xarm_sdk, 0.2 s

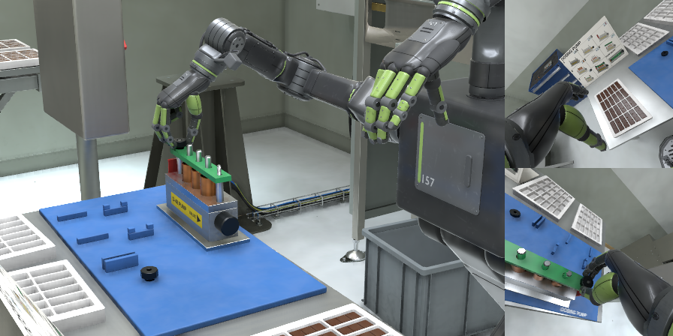R 410 -436 164, 0 -1 -100, 99 -15 0, 20, tips 16 29 124, 23 63 125, 6 65 125, -10 43 56, -22 41 51. L 371 209 343, 0 0 -100, -100 0 0, 96, tips 15 12 123, 21 -106 124, 4 -106 125, -13 -107 122, -28 -104 102. Base. Camera 1031 991 625, -46 -83 -32, -87 49 -1
right.set_servo_cartesian([409.7, -436.1, 164.0, 179.9, 0.7, 81.2])
right.set_gripper_position(178)
right.move_thumb(15.6, 28.6, 124.3)
right.move_index(23.3, 62.6, 125.1)
right.move_middle(6.3, 64.7, 124.8)
right.move_ring(-10.0, 43.0, 55.8)
right.move_little(-21.9, 41.3, 50.7)
left.set_servo_cartesian([370.6, 208.7, 343.3, 180.0, 0.0, -89.9])
left.set_gripper_position(850)
left.move_thumb(15.0, 12.0, 123.1)
left.move_index(21.1, -105.6, 124.2)
left.move_middle(4.0, -106.2, 125.3)
left.move_ring(-12.6, -106.9, 121.5)
left.move_little(-28.2, -104.4, 102.2)
base.move(0.0, 0.0, 0.0)

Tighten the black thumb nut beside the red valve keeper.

right.set_servo_cartesian([410.3, -437.4, 165.2, 180.0, 0.7, 74.2])
right.set_gripper_position(41)
right.move_thumb(17.6, 64.6, 108.3)
right.move_index(20.4, 44.8, 118.2)
right.move_middle(5.5, 46.6, 116.6)
right.move_ring(-10.2, 43.2, 55.7)
right.move_little(-21.2, 40.5, 51.1)
left.set_servo_cartesian([370.8, 208.6, 343.3, 179.9, -0.1, -89.9])
base.move(0.0, -0.1, 0.0)
